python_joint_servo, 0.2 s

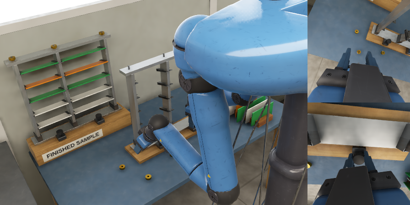R joints -2 26 55 0 -78 -13, 583 -200 58, 3 0 -100, 25 -97 0, 32. L joints 3 -22 133 0 -76 7, 417 231 232, 58 3 -81, 15 -99 7, 48. Torso joints 679. Base. Camera -483 733 1074, 72 -46 -52, -58 -81 -7
right.servo_j([-0.029, 0.446, 0.954, 0.002, -1.370, -0.227])
right.gripper.move(0.032)
left.servo_j([0.045, -0.386, 2.329, -0.002, -1.324, 0.130])
left.gripper.move(0.048)
torso.move(0.679)
base.move(0.000, 0.000, 0.000)

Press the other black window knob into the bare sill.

right.servo_j([-0.028, 0.465, 0.913, 0.002, -1.369, -0.227])
right.gripper.move(0.023)
left.servo_j([0.044, -0.386, 2.328, -0.003, -1.323, 0.130])
